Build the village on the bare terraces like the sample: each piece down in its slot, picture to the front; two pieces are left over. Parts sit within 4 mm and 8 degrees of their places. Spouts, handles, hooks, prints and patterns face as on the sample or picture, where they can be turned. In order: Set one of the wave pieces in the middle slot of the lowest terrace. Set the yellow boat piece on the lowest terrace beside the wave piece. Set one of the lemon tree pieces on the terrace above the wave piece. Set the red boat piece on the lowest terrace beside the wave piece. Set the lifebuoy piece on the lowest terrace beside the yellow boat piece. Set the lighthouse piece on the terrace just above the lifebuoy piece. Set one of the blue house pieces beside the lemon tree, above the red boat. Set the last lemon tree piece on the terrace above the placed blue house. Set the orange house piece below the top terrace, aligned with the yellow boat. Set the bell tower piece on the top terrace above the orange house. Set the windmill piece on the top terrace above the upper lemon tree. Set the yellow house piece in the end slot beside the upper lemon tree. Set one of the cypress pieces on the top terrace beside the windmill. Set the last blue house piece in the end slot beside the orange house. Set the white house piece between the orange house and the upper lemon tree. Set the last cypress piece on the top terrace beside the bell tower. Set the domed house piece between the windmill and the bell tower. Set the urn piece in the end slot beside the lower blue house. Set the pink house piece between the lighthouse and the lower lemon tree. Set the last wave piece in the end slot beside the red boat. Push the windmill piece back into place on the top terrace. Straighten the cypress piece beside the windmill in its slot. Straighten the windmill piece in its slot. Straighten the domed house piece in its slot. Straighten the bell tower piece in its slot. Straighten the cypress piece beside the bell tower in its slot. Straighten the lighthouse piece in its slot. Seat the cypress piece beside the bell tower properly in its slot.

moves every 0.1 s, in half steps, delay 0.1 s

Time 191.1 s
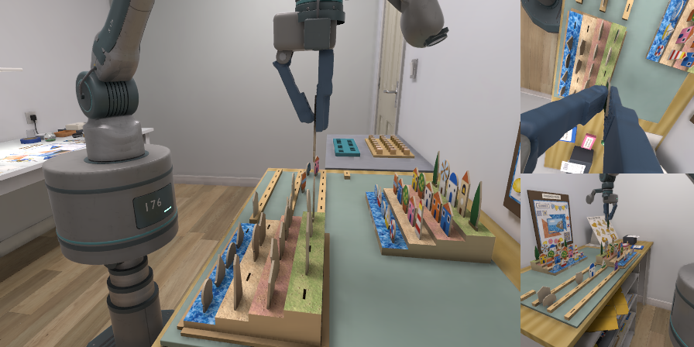C517 R520520367499600501598501480002e450438429

R474516395
R477550413
R482580432
R488600455
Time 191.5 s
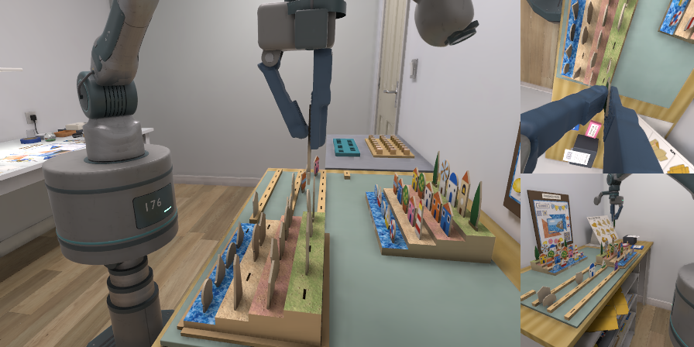C517 R515524346499600501598501480002e452451415

R490606473
R496598489
R497584497
R498560500
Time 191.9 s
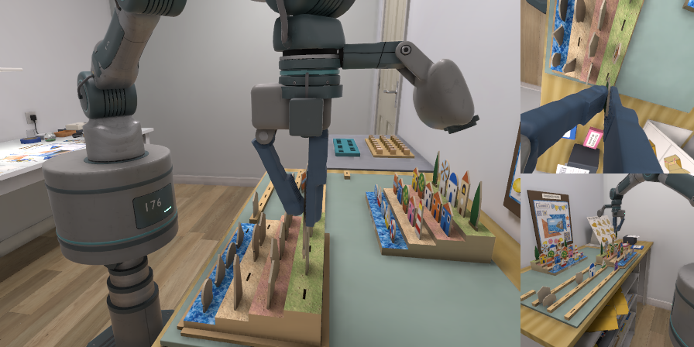C517 R513545338499600501598501480002e453460409

R498540502
R499516504
R499504504
hold
